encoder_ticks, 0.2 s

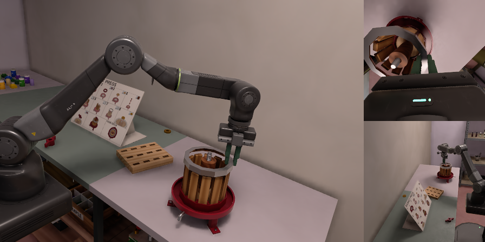R joints 45 55 40 0 85 -76, 491 -530 215, -1 0 -100, 51 -86 0, 15. Torso joints 452. Base. Camera -235 -815 643, 76 52 -38, 60 -79 11
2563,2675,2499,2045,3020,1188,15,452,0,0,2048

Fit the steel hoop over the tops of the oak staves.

2563,2681,2505,2046,3012,1188,0,452,0,0,2048
